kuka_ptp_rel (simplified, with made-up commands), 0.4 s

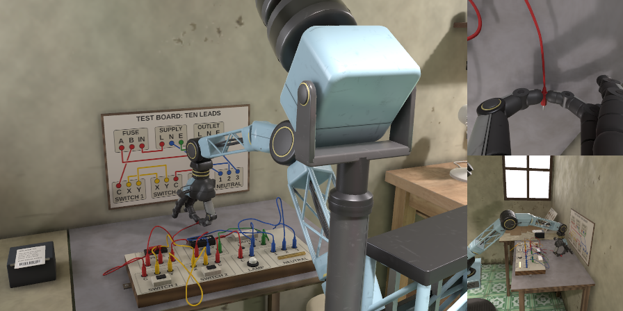R joints 19 42 27 70 -18 67 -4, 879 -50 842, 7 2 -100, 98 20 8, 4, tips 0 -16 157, 30 103 172, 0 11 160, -30 111 168. Torso joints 239. Camera -469 645 1519, 82 -51 -27, -53 -85 0

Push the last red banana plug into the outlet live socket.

PTP_REL {A1 -0.11, A2 -0.39, A3 0.02, A4 -0.94, A5 0.27, A6 1.25, A7 -0.23}
GRIP(0.0)
SET_thumb({thumb_x 0.0, thumb_y 2.2, thumb_z -0.8})
SET_index({index_x 0.0, index_y -1.1, index_z 0.6})
SET_middle({middle_x 0.0, middle_y -3.9, middle_z -1.6})
SET_ring({ring_x 0.0, ring_y -5.2, ring_z 2.7})
